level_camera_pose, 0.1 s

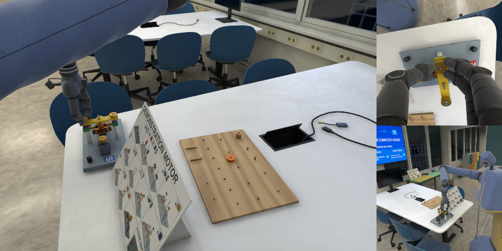R -404 502 805, 0 100 1, -13 -1 99, 17, tips 0 -20 176, 15 19 177, -15 20 178. Base. Camera 650, 0 56 83, 100 1 0
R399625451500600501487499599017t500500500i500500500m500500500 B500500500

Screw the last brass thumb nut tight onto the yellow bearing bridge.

R399625451500600501504499600021t500498500i500503500m500503500
